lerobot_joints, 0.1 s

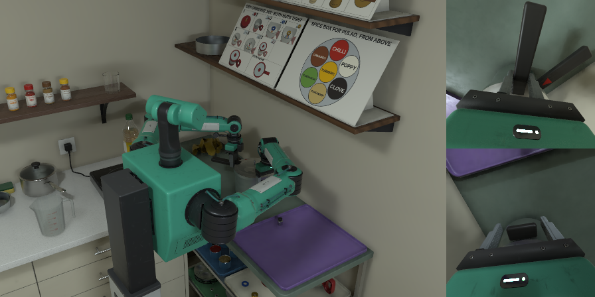R joints 84 -11 -94 51 -93 85 -20, 650 167 996, 0 -1 -100, -99 13 0, 85. L joints 83 58 -86 95 85 -88 155, 612 377 1034, 0 1 -100, 88 47 1, 32. Torso joints 724. Base. Camera -579 -1161 2109, 53 72 -46, 81 -59 0
{"right_j1.pos": 84.3, "right_j2.pos": -11.5, "right_j3.pos": -93.6, "right_j4.pos": 50.7, "right_j5.pos": -93.2, "right_j6.pos": 84.8, "right_j7.pos": -19.8, "right_grip.pos": 77, "left_j1.pos": 82.8, "left_j2.pos": 58.0, "left_j3.pos": -85.7, "left_j4.pos": 94.9, "left_j5.pos": 85.3, "left_j6.pos": -88.5, "left_j7.pos": 155.0, "left_grip.pos": 29, "t1.pos": 724.1, "forward.pos": 0.0, "left.pos": 0.0, "turn_left.pos": 0.0}

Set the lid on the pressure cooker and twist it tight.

{"right_j1.pos": 84.3, "right_j2.pos": -11.4, "right_j3.pos": -93.6, "right_j4.pos": 50.8, "right_j5.pos": -93.2, "right_j6.pos": 84.8, "right_j7.pos": -19.8, "right_grip.pos": 77, "left_j1.pos": 82.3, "left_j2.pos": 58.1, "left_j3.pos": -85.6, "left_j4.pos": 95.0, "left_j5.pos": 85.2, "left_j6.pos": -87.7, "left_j7.pos": 155.0, "left_grip.pos": 0, "t1.pos": 724.3, "forward.pos": 0.0, "left.pos": 0.0, "turn_left.pos": 0.0}
